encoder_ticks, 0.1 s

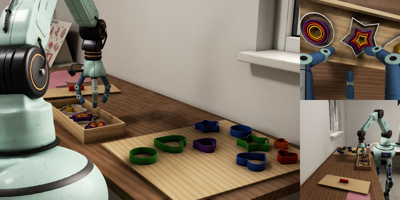R joints 45 34 96 8 45 -30, 362 -368 931, 0 2 -100, 93 -36 -1, 70, tips 0 -44 146, 37 21 147, -37 21 147. Torso joints 291. Base. Camera -955 249 1325, 81 -53 -26, -54 -84 0
2560,2440,3146,2141,2565,1709,70,0,-44,146,37,21,147,-37,21,147,291,0,0,2048

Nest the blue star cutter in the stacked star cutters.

2632,2449,3129,2142,2582,1640,79,0,-48,146,41,24,147,-41,23,147,291,0,0,2048
